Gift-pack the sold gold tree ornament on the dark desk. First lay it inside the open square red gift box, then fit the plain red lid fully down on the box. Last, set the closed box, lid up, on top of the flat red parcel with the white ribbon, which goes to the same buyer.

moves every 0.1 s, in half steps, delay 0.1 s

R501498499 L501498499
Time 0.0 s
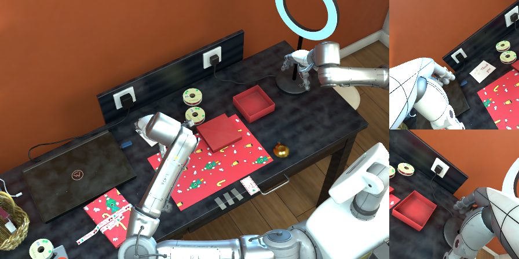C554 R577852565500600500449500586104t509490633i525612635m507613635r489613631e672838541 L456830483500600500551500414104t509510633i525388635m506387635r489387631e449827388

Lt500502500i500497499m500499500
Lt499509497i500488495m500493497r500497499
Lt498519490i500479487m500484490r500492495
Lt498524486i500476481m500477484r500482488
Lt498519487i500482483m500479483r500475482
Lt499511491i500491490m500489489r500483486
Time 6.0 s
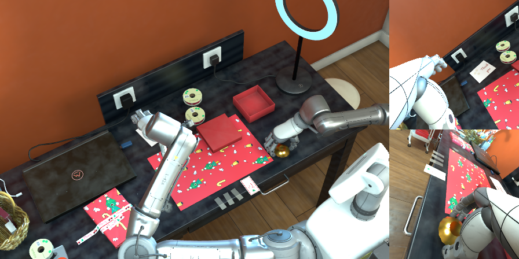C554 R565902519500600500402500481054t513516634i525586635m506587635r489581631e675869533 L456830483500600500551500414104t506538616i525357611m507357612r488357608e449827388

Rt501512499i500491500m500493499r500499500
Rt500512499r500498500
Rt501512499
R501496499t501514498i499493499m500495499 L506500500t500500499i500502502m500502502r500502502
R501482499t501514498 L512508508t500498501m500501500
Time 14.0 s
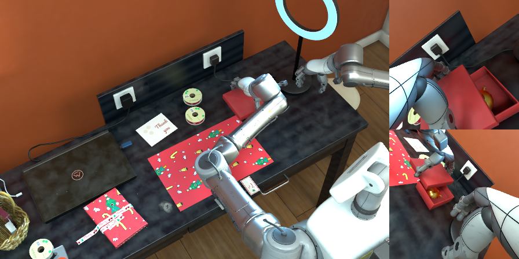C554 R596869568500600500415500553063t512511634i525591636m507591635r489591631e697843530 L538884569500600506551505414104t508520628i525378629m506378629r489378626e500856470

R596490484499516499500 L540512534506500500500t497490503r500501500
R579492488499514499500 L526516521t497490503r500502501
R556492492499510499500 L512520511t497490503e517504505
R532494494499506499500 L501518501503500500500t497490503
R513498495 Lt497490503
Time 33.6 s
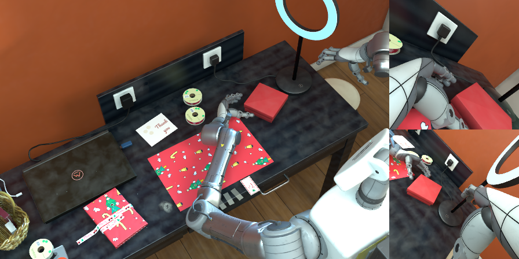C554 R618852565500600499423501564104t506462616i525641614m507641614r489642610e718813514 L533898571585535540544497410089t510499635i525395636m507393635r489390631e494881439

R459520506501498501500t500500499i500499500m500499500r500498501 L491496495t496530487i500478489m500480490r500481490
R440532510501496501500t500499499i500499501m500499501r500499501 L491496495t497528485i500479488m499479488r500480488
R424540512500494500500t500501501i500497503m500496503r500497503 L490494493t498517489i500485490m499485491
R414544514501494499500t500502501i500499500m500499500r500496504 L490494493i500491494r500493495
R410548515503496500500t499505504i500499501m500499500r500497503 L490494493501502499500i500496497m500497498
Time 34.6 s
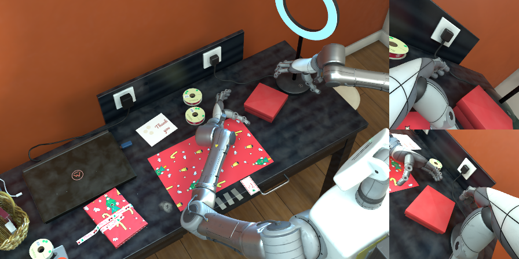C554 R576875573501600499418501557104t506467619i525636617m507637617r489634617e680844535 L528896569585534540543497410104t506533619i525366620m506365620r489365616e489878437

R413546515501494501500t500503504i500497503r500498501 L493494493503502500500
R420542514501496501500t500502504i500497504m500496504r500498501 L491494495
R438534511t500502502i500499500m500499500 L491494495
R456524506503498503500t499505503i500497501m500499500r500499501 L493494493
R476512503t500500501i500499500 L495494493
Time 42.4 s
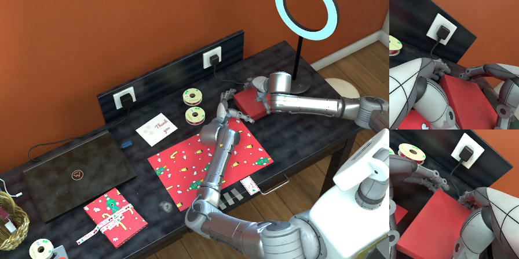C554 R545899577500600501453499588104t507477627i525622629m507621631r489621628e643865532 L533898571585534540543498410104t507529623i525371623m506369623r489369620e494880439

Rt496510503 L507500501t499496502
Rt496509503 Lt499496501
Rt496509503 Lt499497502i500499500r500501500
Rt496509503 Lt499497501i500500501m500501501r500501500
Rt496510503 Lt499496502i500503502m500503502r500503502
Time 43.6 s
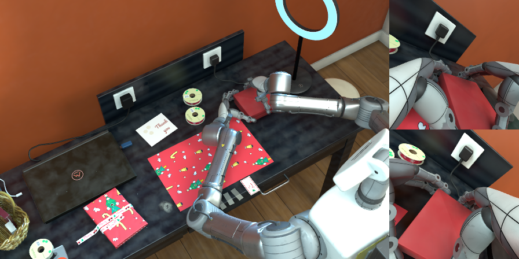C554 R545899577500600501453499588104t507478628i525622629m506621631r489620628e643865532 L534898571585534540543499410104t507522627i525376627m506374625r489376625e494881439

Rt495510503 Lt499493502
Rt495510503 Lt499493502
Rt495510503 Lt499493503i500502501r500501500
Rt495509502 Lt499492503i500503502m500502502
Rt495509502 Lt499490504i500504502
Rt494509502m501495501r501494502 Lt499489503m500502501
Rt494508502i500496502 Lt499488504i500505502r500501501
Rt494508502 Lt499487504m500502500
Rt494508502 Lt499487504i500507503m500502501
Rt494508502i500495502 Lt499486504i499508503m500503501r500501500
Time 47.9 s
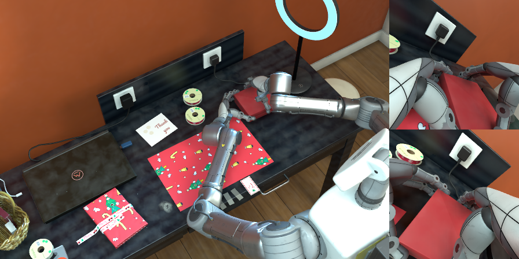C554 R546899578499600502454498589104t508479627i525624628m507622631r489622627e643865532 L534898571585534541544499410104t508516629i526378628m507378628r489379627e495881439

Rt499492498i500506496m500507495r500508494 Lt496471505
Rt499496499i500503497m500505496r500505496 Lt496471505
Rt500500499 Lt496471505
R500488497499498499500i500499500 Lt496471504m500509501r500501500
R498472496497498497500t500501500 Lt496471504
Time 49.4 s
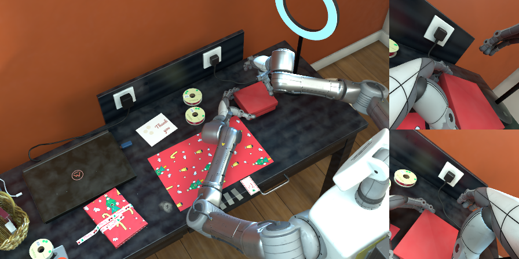C554 R545870577500600500453500588104t507474626i525628624m506628625r489629621e639851538 L534895571585534541544499410104t508516629i526378628m507378628r489380627e494881439

Lt495471505
Lt495471505r501505502
Lt495471505
L500486494t495471505
L497472492t495471505r501502501
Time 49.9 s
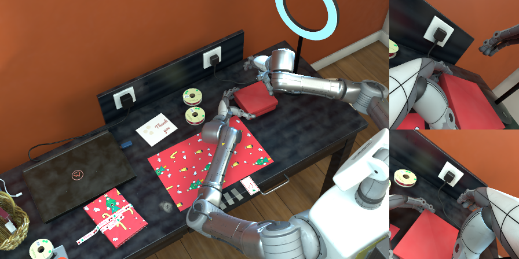C554 R545870577500600500453500588104t507474626i525628624m506628625r489629621e639851538 L534894571585534541544498410104t508516629i525378628m507378628r489381628e494881439

L483458480t494471505r501501500
R500498497 L467446465t494471505
L448456447501498499500t494471504
L433474434501498499500t494471504r501504501
L424490426501498499500t494471504r501505502
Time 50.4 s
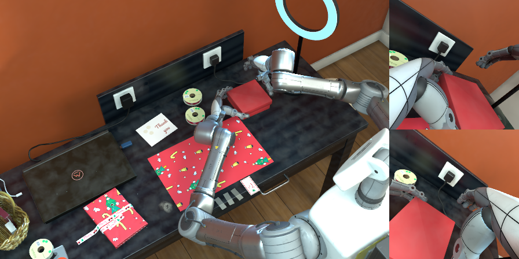C554 R545870577500600500453500588104t507474626i525628624m506628625r489629621e639851538 L525885563584534542545499411104t508515629i525378628m507378628r490380627e488880432

L421494423501498499500t494472504
L423498424500498500500t494472505r500504501
L423498427500498500500t494472505i498517505r500501500e443470426
L422498426501498499500t494471505e444464425
L423498424501498499500t494471504r501504501e450460424
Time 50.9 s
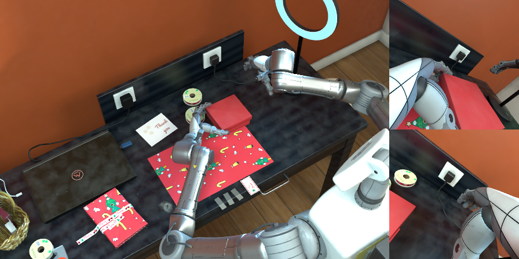C554 R545870577500600500453500588104t507474626i525628624m506628625r489629621e639851538 L504884543583533545548499412104t508516629i525378628m507378628r489380628e474877411

L423498424500498500500t493472504
L422498426500498500500t493472504r501505502
L423498427500498500500t493472504
L422498426500498500500t493472504r501504501
L423496427500498500500t493472504r501502500
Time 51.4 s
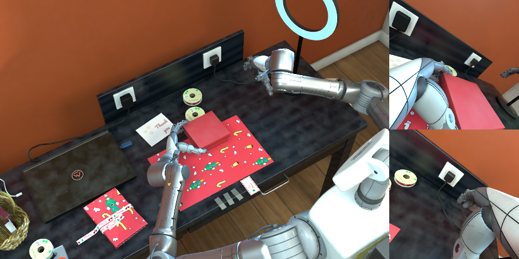C554 R545870577500600500453500588104t507474626i525628624m506628625r489629621e639851538 L483884523582533547551499414104t508515629i525378628m507378628r490381628e463867390

L423496427500496500500t493472504
L422498426t493472504r501504501
L422498426500498500500t492472504r500506502
L423498427501498499500t492472504
L423498427501498499500t492472504
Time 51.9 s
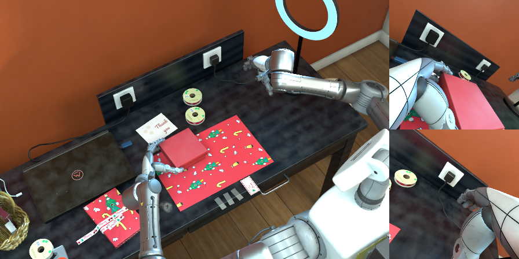C554 R545870577500600500453500588104t507474626i525628624m506628625r489629621e639851538 L462884503580533550553499415104t508515629i525378628m507378628r490381628e463864373

L423498427500498500500t492472504r501504501
L423498427500496500500t492472504
L422500426t492472504e502492474
L422500426500498500500t492472504
L423496427500498500500t492472504
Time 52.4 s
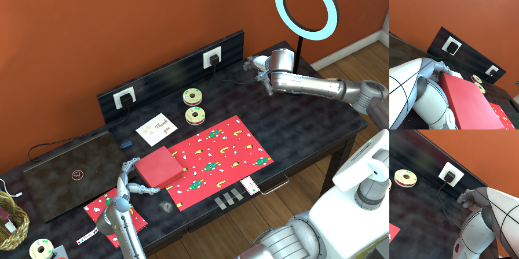C554 R545870577500600500453500588104t507474626i525628624m506628625r489629621e639851538 L439884481578533553556499417104t508515629i525378628m507378628r490381628e464863361

L423498427500496500500t492472504r501505502
L423498427t491472504
L423498427501496499500t491472504r501504501
L423498427t491472504r501502500
L423498427500498500500t491472504i499516505e484478521
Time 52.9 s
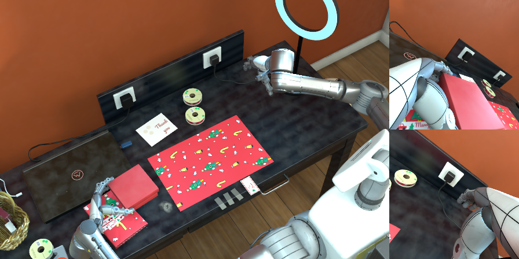C554 R545870577500600500453500588104t507474626i525628624m506628625r489629621e639851538 L418884461577532556559500419104t508515629i525378628m507378628r490381628e464861360

L430504434500498500500t491472504r501505502e480476531
L438514441500496500500t491473503i499516504r501507502
L460526458t491473503m500509502r501506502
L485532481t491473503r500503501
L498524496t491473504r500504501
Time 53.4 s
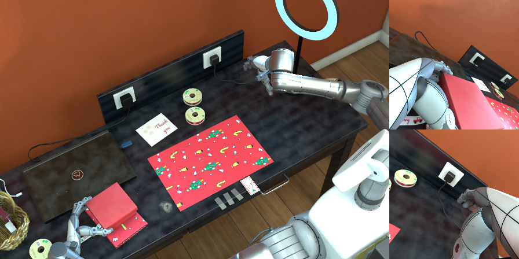C554 R545870577500600500453500588104t507474626i525628624m506628625r489629621e639851538 L404889448575532557561500420104t508515629i526378628m507378628r490381628e461858366

Lt491473504
Lt490473504
Lt490473503
Lt490473503
Lt490473503r501505502
Lt490473503
L504496501t490473503
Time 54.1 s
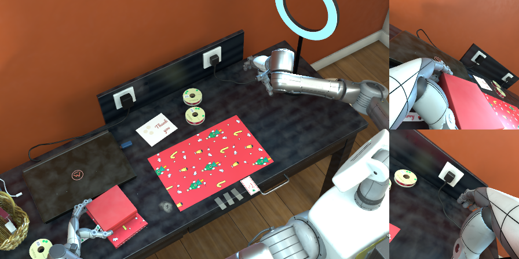C554 R545870577500600500453500589104t507474626i525628624m506628625r489629621e639851538 L404891448575532557561500420104t508515629i526378628m507378628r490381628e460858368

Lt490473503r500503501
Lt490473503
Lt490474503
Lt490474503
Lt490474503r501504501
L506500500t490474503
L508504500499500501500t490474503i498516505
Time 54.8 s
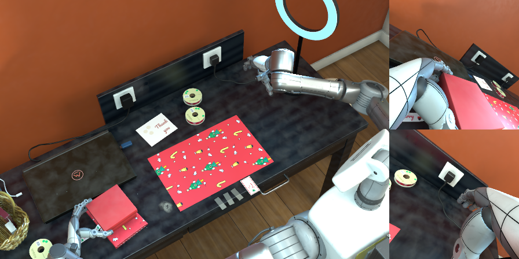C554 R545870577500600500453500589104t507474626i525628624m506628625r489629621e639851538 L404891448575532557561500420104t508515629i526378628m507378628r490380628e460858368

L510504498t490474503
L508504497t490474503
L506506497t489474503
L504506498t489474503r500505501
L504506498t489474503
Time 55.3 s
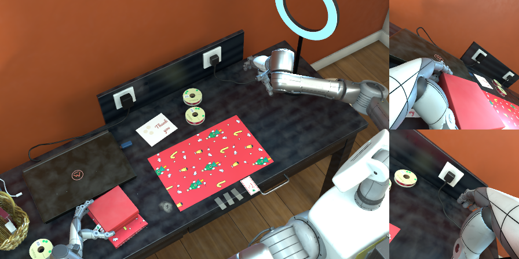C554 R545870577500600500453500589104t507474626i525628624m506628625r489629621e639851538 L405893448575533557561500420104t508514629i525378628m507378628r490380628e461860367

L504506498t489474503
Lt489475503r501506502
L503502500t489475503
Lt489475503
Lt489475503r500504501
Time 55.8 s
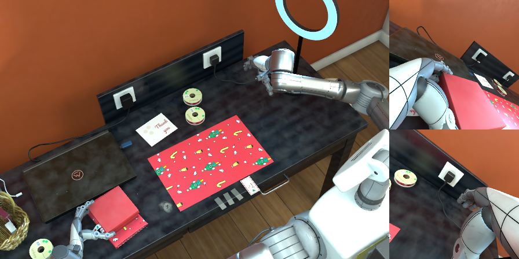C554 R545870577500600500453500589104t507474626i525628624m506628625r489629621e639851538 L405894448575533557561500420104t508514629i526378628m507378628r491381628e461860368

Lt489475503
Lt489475503
Lt489475503
Lt489475503r500505502
Lt489475503
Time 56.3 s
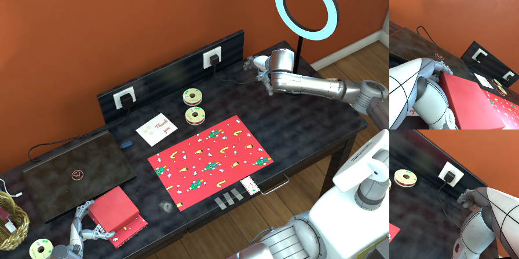C554 R545870577500600500453500589104t507474626i525628624m506628625r489629621e639851538 L405894448575533557560499420104t508515629i526378628m507378628r491380628e461860368

Lt489475503
Lt489475503
Lt489475503
Lt489475503
Lt489475503r499505501
Lt489475503
Lt489475503
Lt489475503
Lt489475503m500510502
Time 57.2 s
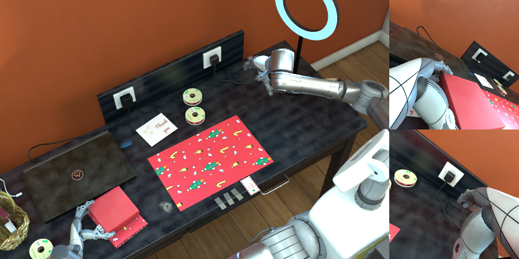C554 R545870577500600500453500589104t507474626i525628624m506628625r489629621e639851538 L405894448575533557560499420104t508515629i526378628m507378628r490381628e461860368

Lt489475503
Lt489475503
Lt488475503
Lt488475503
Lt488475503
Lt488475503
Lt488475502
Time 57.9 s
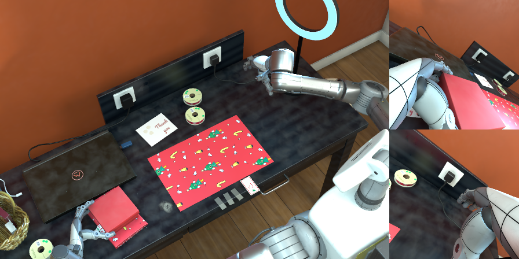C554 R545870577500600500453500589104t507474626i525628624m506628625r489629621e639851538 L405894448575533557561499420104t508515629i526378628m507378628r490381628e461860368

Lt488475502m500509501
Lt488476502
Lt488476503r500506502
Lt488476503
Lt488476503
Lt488476503r500505501
Lt488476503
Lt488476503
Lt488476503r499505502
Lt488476503m500509502r499506502
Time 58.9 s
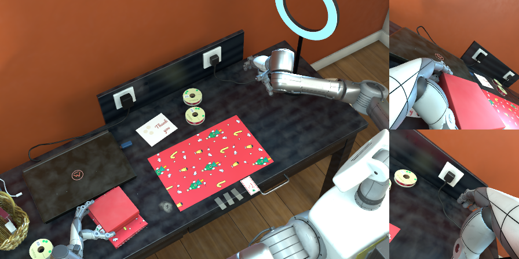C554 R545870577500600500453500589104t507474626i525628624m506628625r489629621e639851538 L405894448575533557561499420104t508515629i526378628m507378628r490381628e461860368

Lt488476503
Lt488476503r500505501
Lt488476503
Lt488476502i499516504
Lt488476502
Lt488476502r499506502
Lt488476503
Lt488476503
Lt488476503
L503498500t488476503r499505502
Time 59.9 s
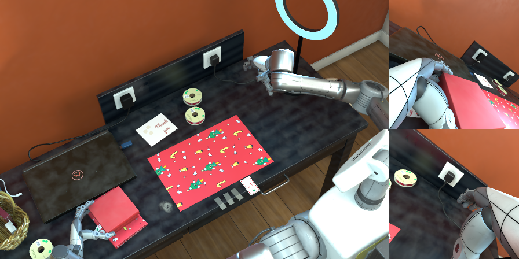C554 R545870577500600500453500589104t507474626i525628624m506628625r489629621e639851538 L405894448575533557561499420104t508515629i526379628m508378628r490381628e461860368

Lt488476503
Lt488476503
Lt488476503r500505501
Lt493486502i499509503m500505501r500503501
Lt499498500i500502500m500501500r500501500
Lt500501500i500499500m500499500r500499500
Li500500499m500500499
Lt500501500i500500499m500500499r500499499
Lm500500499
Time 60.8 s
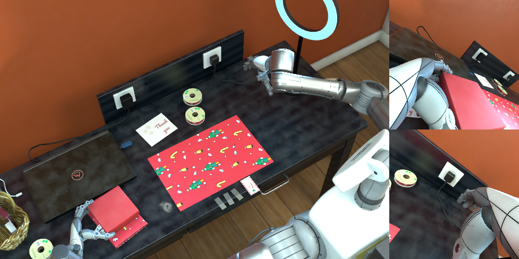C554 R545870577500600500453500588104t507474626i525628624m506628625r489629621e639851538 L405894448575533557561499420104t508518628i526376626m508376627r491379628e461860367

Lt499504499i500497498m500497497r500496497
Lt499512495i499490493m499491493r499492494
Lt499513492i498488492m499491494r499490492
Lt499507495i499493495m499495498r499492493
L504492498t500503497i499499500m500500501r499495496
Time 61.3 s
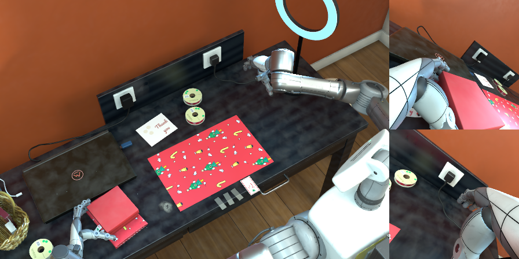C554 R545870577500600500453500588104t507474626i525628624m506628625r489629621e639851538 L405894448575533557561499420104t506531622i525365618m507367620r490370620e461860367

L504482498i500503502
L503470497i500503503
L503458497
L503444500
L503428500
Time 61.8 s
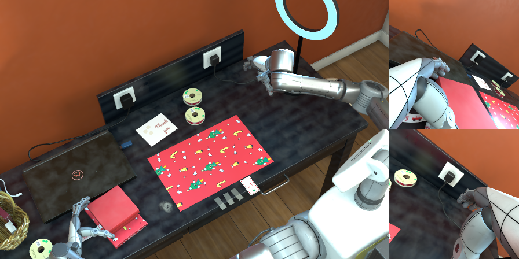C554 R545870577500600500453500589104t507474626i525628624m506628625r489629621e639851538 L405887448575533557560499420104t506531622i525367621m507367622r489367618e461858364

L504422498
L504424498
L503436500
L503452500e494478495
L503468500e494482497
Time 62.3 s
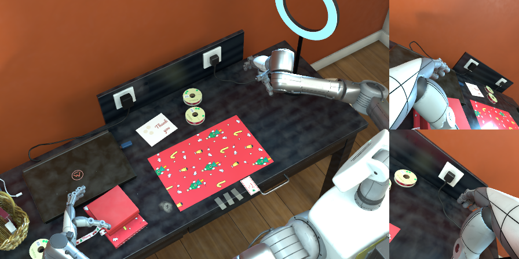C554 R545870577500600500453500589104t507474626i525628624m506628625r489629621e639851538 L406869448575533557561499420104t506531622i525367621m507367622r489367618e460851358

hold
hold
hold
hold
hold
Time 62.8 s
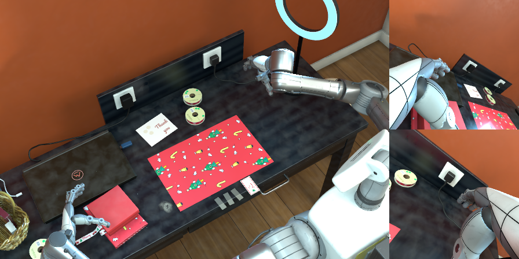C554 R545870577500600500453500588104t507474626i525628624m506628625r489629621e639851538 L405867448575533557561499420104t506531622i525367621m507367622r489367618e459849357

hold
hold
hold
hold
hold
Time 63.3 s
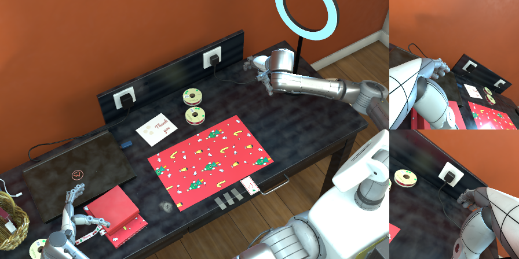C554 R545870577500600500453500588104t507474626i525628624m506628625r489629621e639851538 L405867448575533557561499420104t506531622i525367621m507367622r489367618e459849357

done
